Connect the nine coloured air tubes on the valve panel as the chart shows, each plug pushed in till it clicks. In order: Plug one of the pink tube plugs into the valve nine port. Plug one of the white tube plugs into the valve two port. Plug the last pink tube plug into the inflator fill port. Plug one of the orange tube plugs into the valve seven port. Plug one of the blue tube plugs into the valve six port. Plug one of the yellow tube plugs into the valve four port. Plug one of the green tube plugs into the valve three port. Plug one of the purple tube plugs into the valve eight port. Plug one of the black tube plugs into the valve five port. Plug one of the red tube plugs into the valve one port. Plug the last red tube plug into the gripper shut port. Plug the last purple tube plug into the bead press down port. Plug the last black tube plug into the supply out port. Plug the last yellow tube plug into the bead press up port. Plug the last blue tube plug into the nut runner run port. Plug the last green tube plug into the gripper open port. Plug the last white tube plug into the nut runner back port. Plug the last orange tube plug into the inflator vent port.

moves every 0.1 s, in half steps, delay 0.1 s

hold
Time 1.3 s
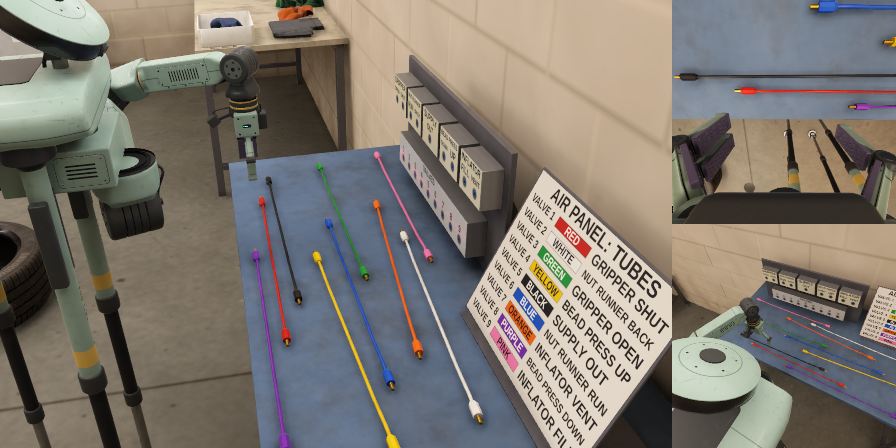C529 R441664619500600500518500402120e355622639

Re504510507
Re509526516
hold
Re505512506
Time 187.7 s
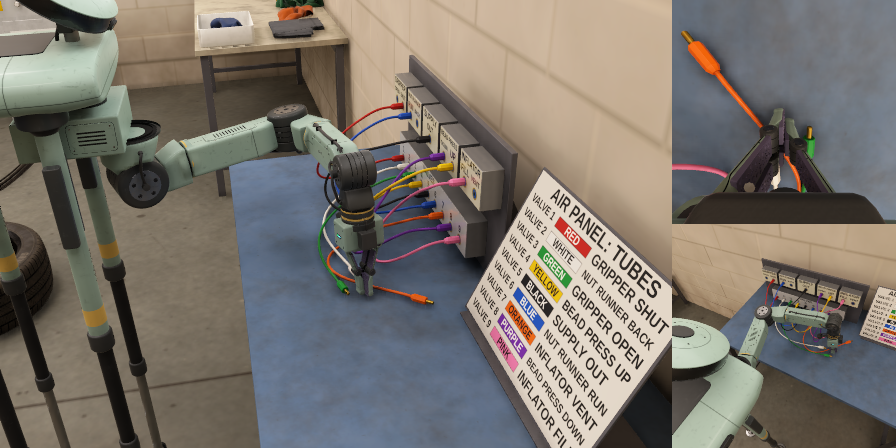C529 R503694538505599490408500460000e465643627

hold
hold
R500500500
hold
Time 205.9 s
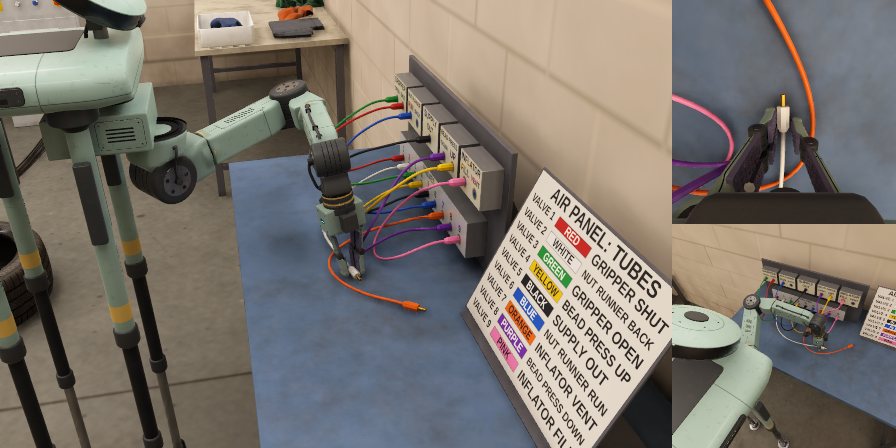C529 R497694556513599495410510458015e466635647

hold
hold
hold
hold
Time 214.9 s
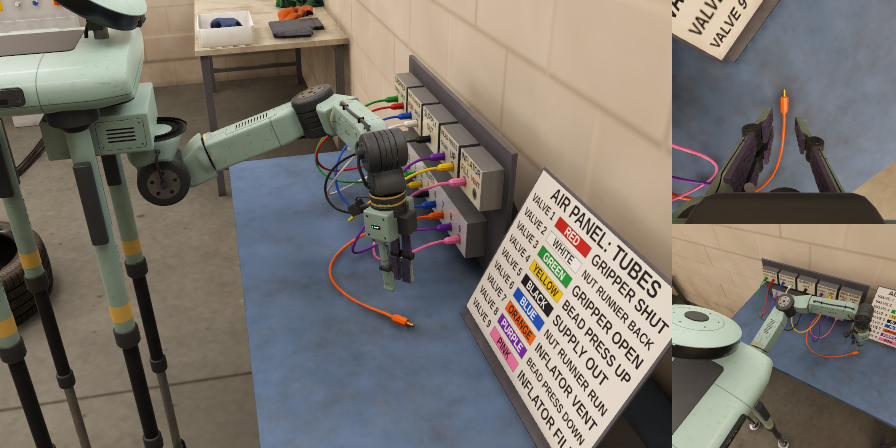C529 R517674514509599494439501421028e483624602

hold
hold
hold
hold
R500530500
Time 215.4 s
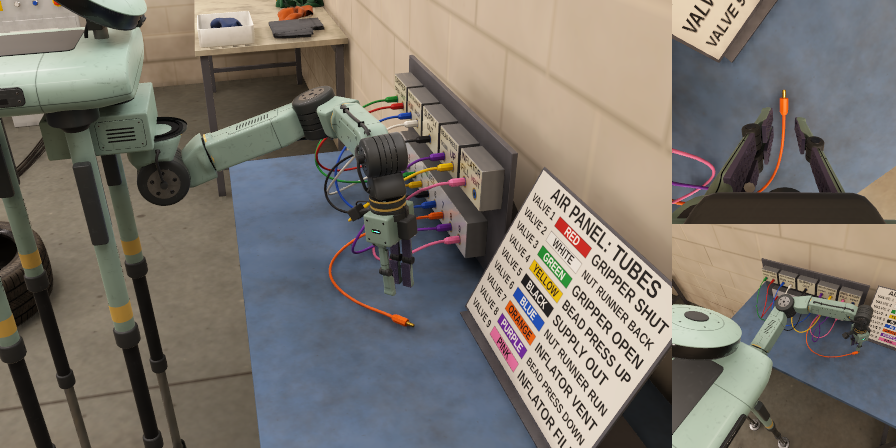C529 R517675514509599494439500421028e483626602

R501560501
R501576501500500503500e507534510
R500568500e505528506
R497548500
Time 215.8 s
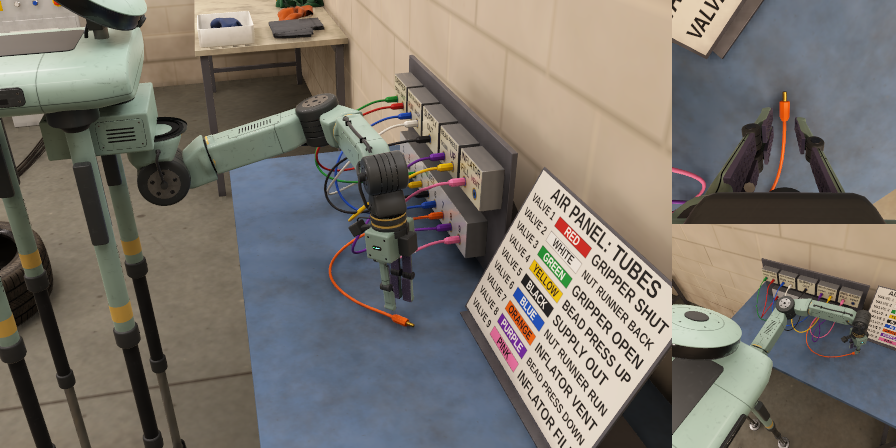C529 R518686514508599494439500421028e484631603

R500530500
R501520501
R500510500
R499504499
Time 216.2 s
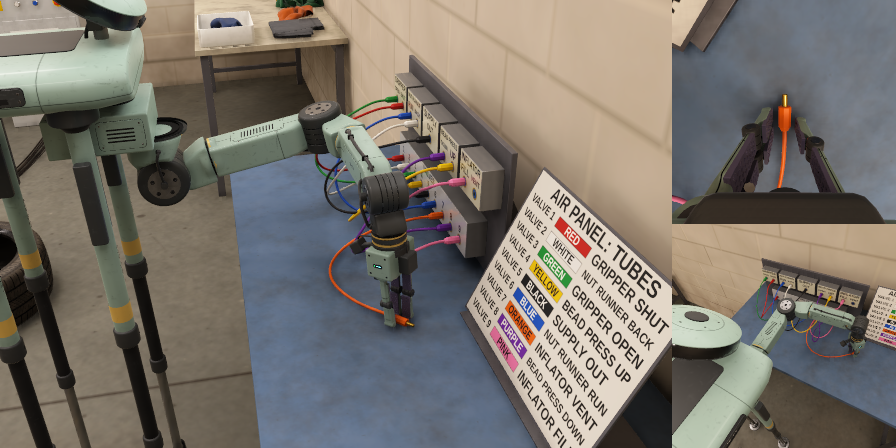C529 R518694514508600494439500421028e485634604

R499504499500502500472
hold
hold
R499504499
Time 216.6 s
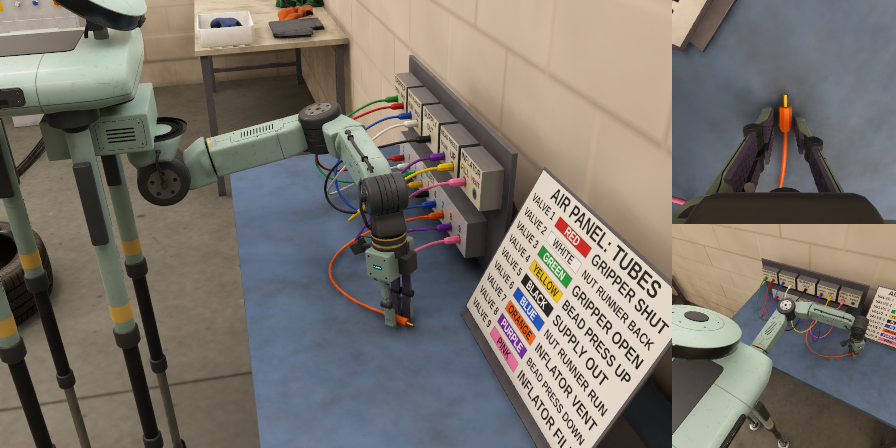C529 R518694514508600494438500421023e485634604

hold
hold
hold
hold
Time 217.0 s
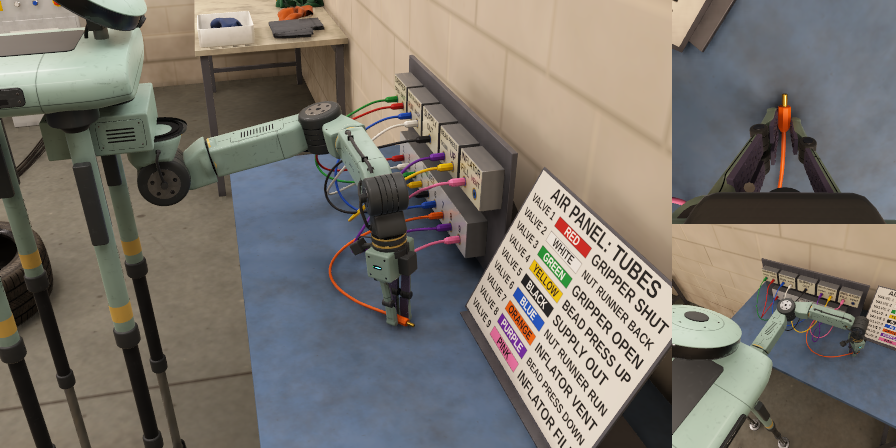C529 R518694514508600494438500422015e485635604

hold
hold
R499476499
R500448500499498501500
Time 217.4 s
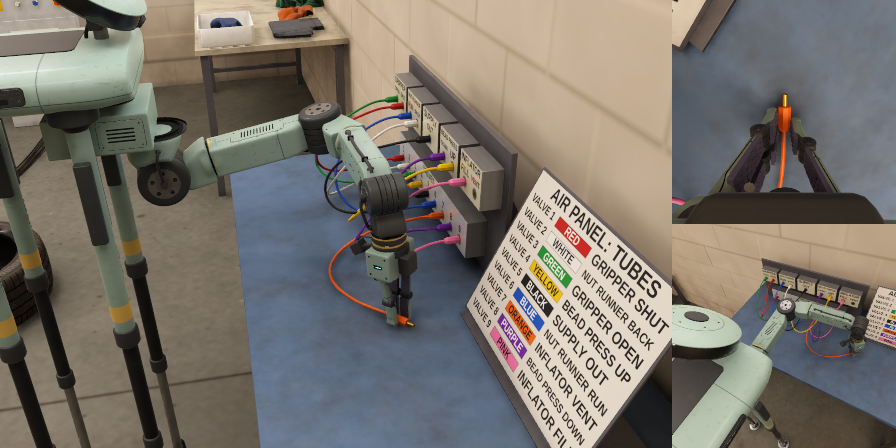C529 R518694514508600494438500422014e485635604

R505416509500492500500e489456502
R509402519500484500500e486446502
R513400526500468500500e483444502
R516410532501456501500e483450502
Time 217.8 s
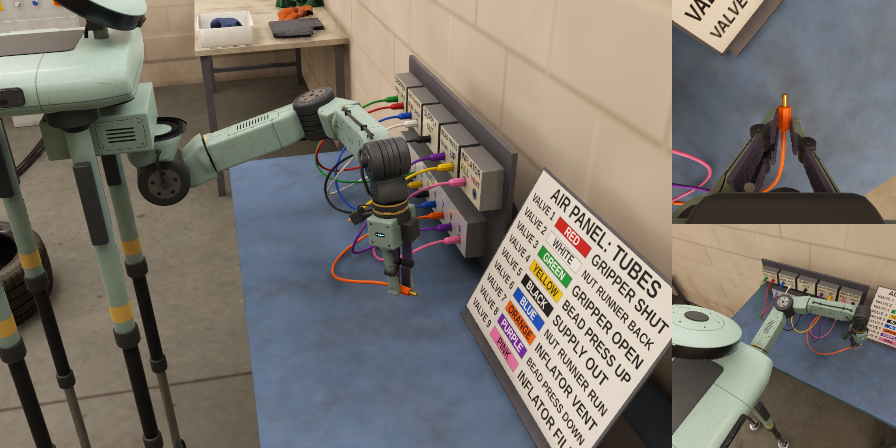C529 R519675516508599494445499416014e483627604

R520418539501450501500e481454504
R524420543501446501500e480454505
R525426547501446501500e480458505
R530428552501448501500e480462505
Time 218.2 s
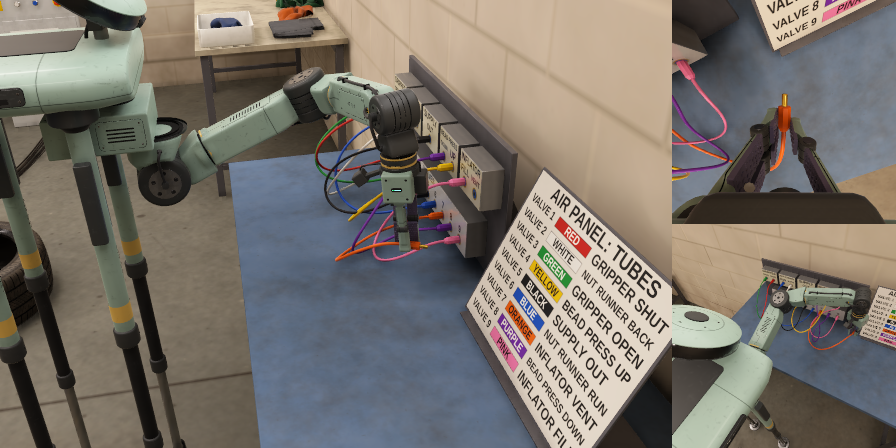C529 R524657525509600498481499402014e479616605

R536432559501450501500e481466504
R545440559501454501500
R559462557500470500500
R571484552501486499500
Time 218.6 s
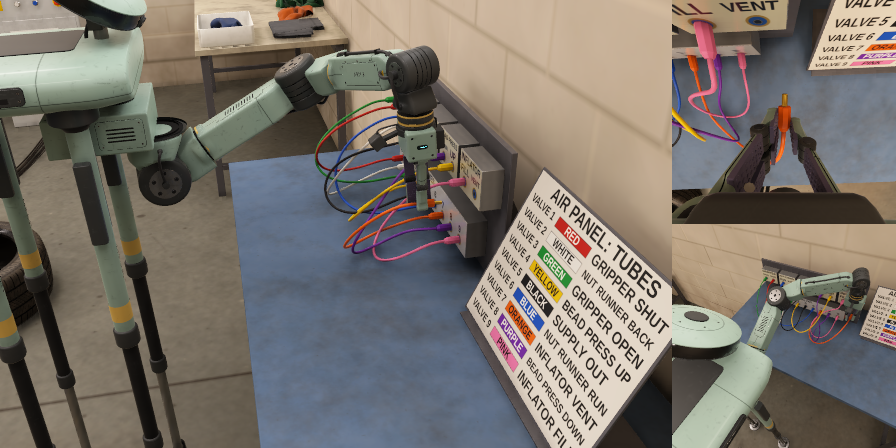C529 R532644537508600501516500401014e475609606

R564508536501494499500
R546522517
R525518504
hold
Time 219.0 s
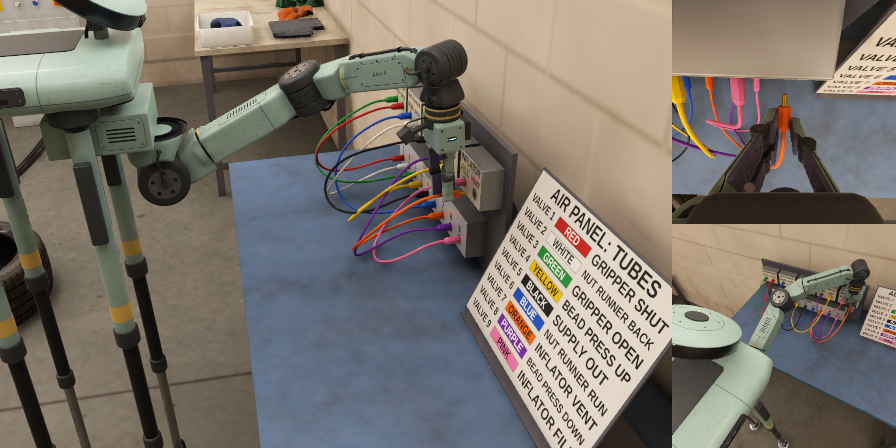C529 R544645544508600501520500402014e477612603

hold
hold
hold
hold
R508500500
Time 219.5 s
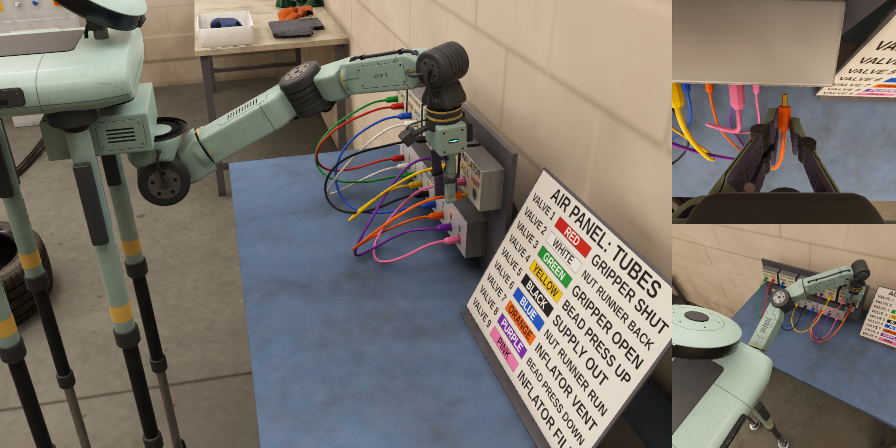C529 R545646544508600502520500402014e478613603

R516500502500500503500e502498482
R518500502
R518498502
R518500505
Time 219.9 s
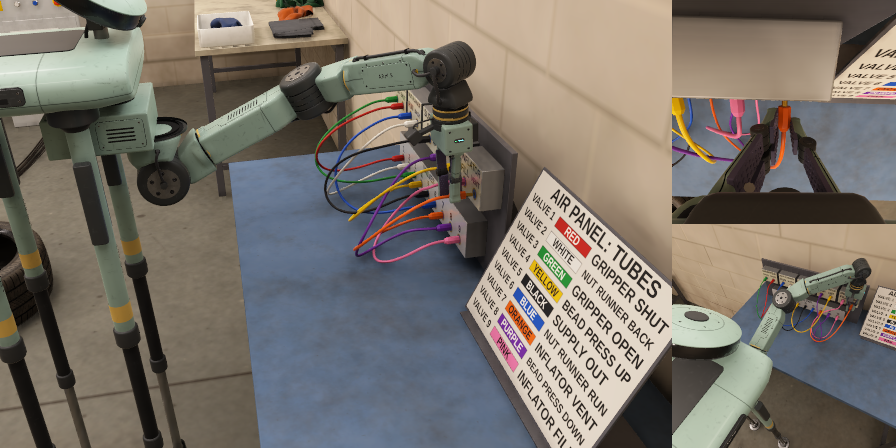C529 R547646544507600501520500402014e478613600

R520500503
R523500503500500497500
R524500505
R523500503
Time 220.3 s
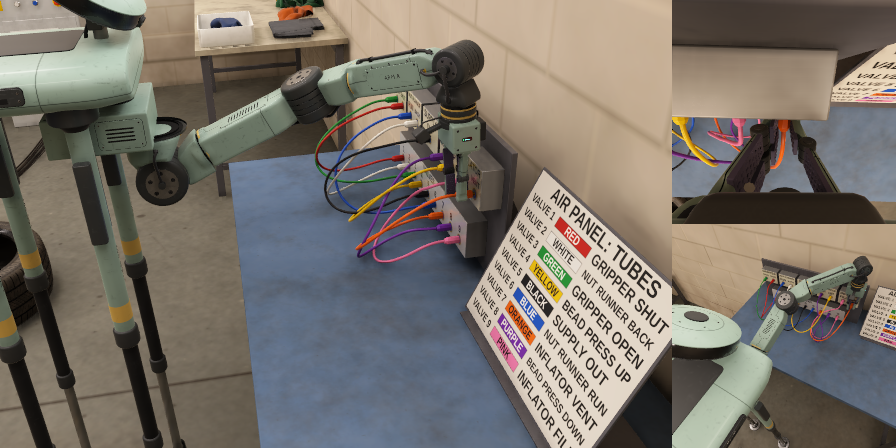C529 R550645545506600502520500402014e479614596

hold
R506500500
R497500500
hold
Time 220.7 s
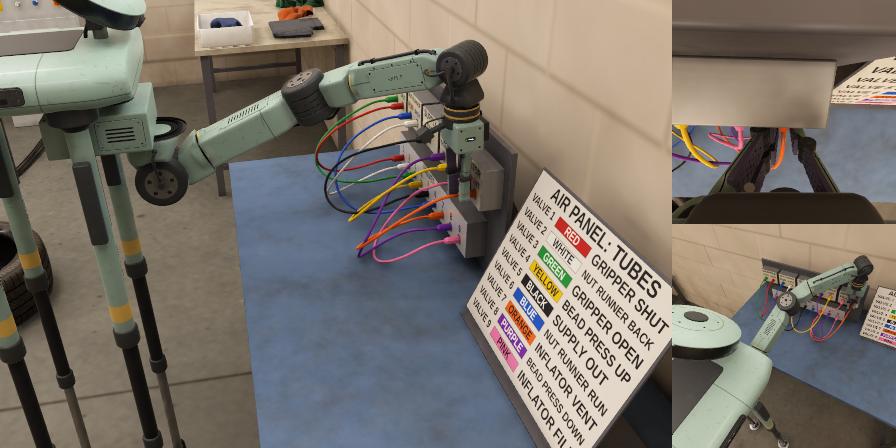C529 R551646545506600502520500402014e479614595

R497498500
hold
hold
R497498500500500500514
hold
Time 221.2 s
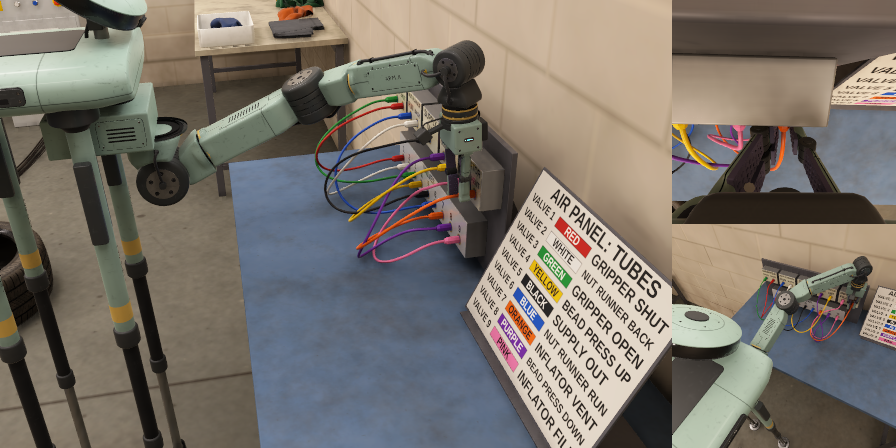C529 R551646545508600502520500402014e479614597

hold
hold
hold
hold
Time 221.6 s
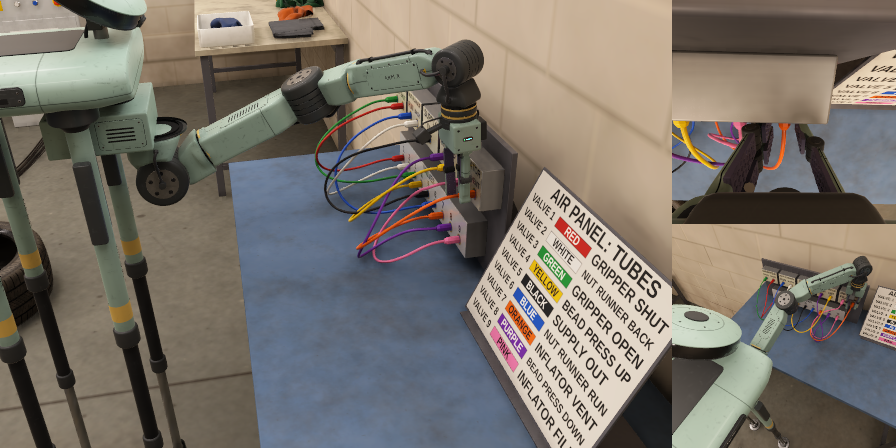C529 R551646545508600502520500402028e479614597

R494488500
R483466500
R463448507
R434440524e470458553
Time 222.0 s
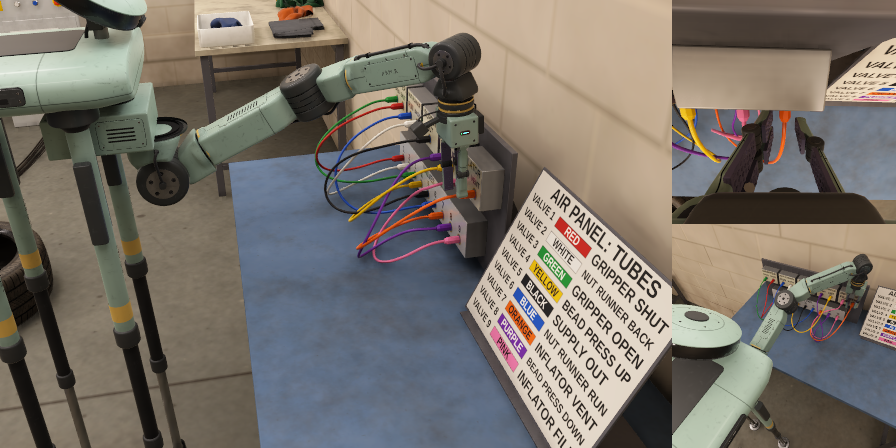C529 R548641545508600501520500402028e478612597

R414450543e458456586
R401468558e461482608
R392484566500500500509e458498619
R390492570502500496500
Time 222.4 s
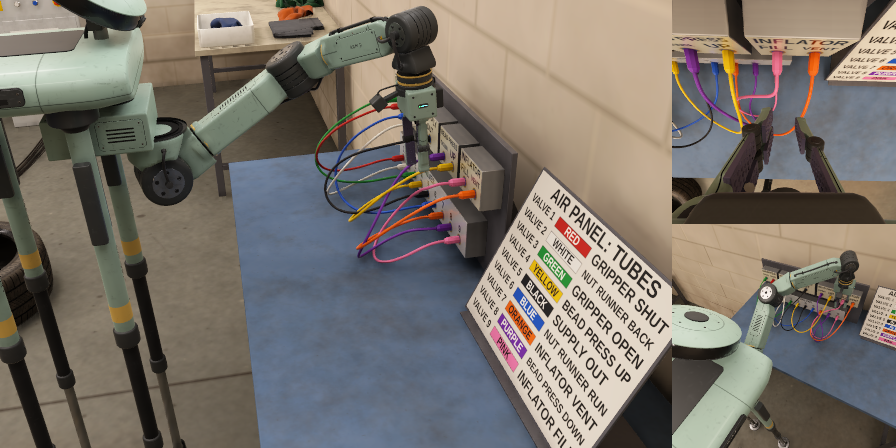C529 R529632555509600502520500402029e471605614

R390496570503500494517
R389500569503502494500
R389504566502502496512
R391506565500502494500e424508585
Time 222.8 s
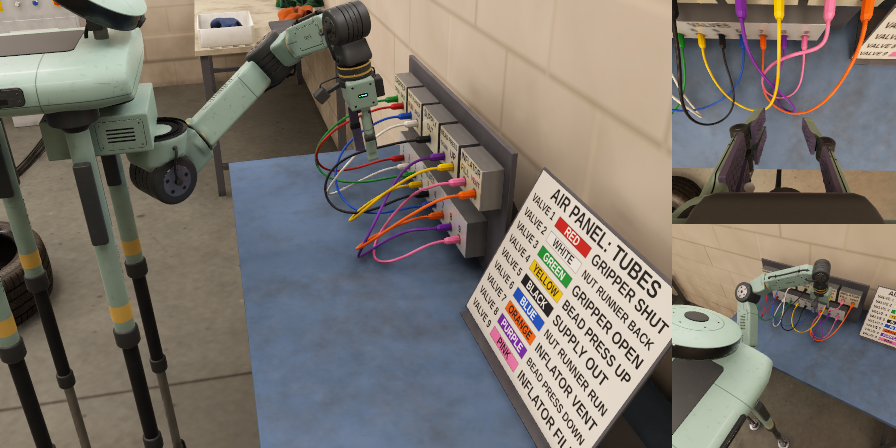C529 R505631569516599503519500402048e457605639

R386506566502502493515
R388506562503500494500
R392508561502500496509
R401508555502500496500
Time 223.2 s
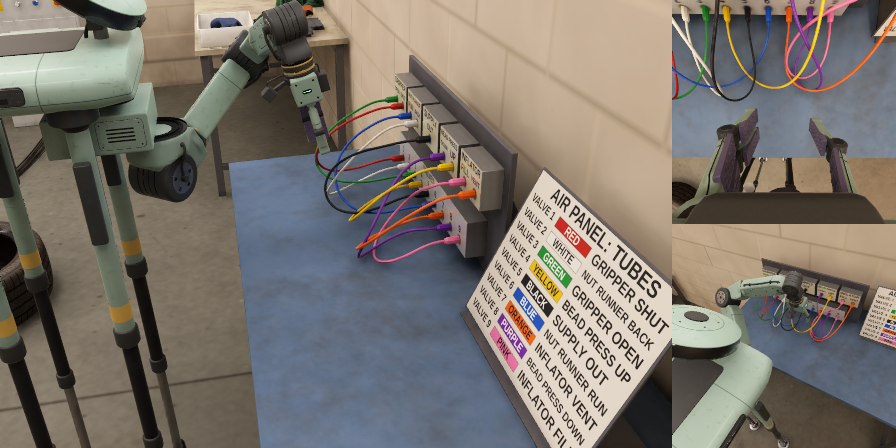C529 R481632583523597504518500402066e440608657

R414506548e429520545
R435504536e427502530
R461504523e444494517
R484502509e476496506
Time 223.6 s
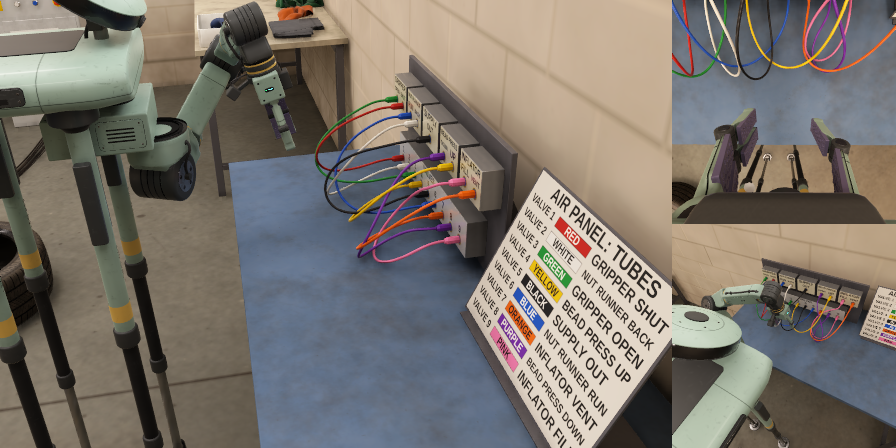C529 R465634592525597504518500402069e424612667

Re494496500
hold
hold
hold
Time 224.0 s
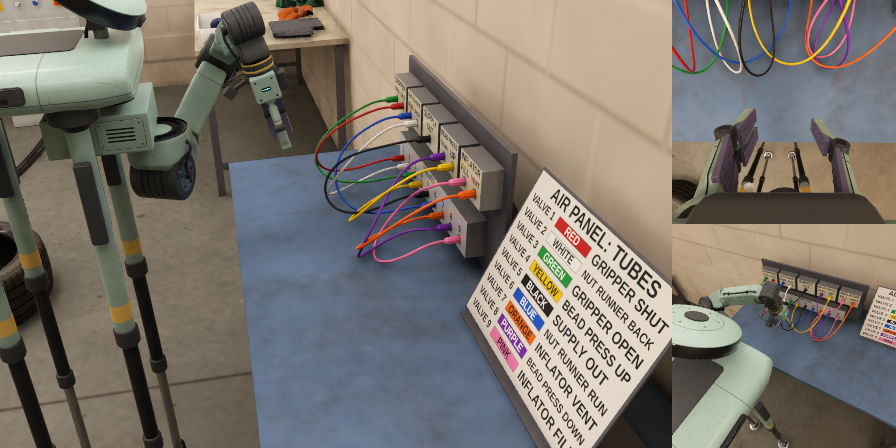C529 R464634593524597504518500402069e421612668

hold
hold
hold
hold
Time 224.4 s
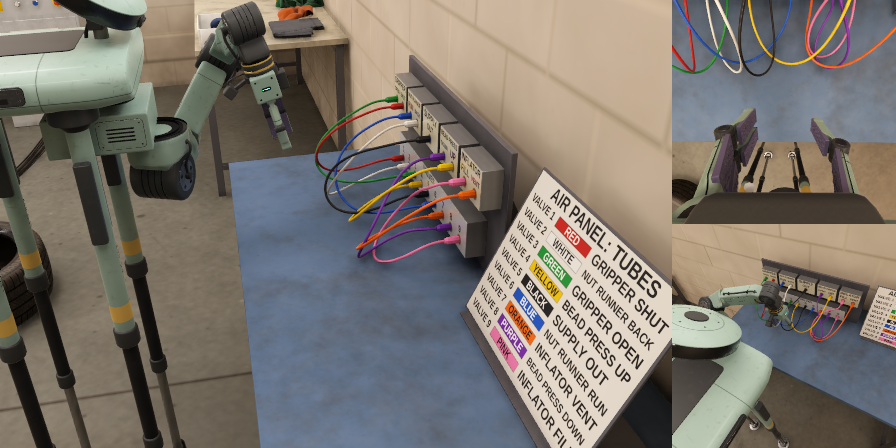C529 R464634593524597504518500402069e421612668

hold
hold
hold
hold
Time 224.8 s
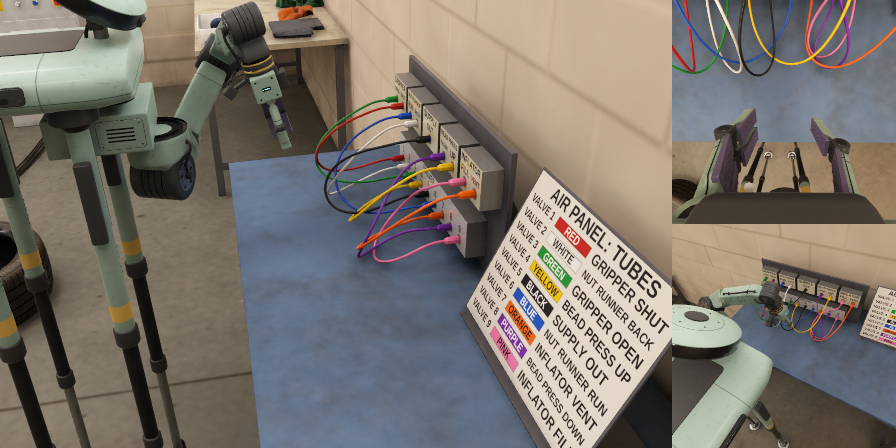C529 R464634593524597504518500402069e421612668

done
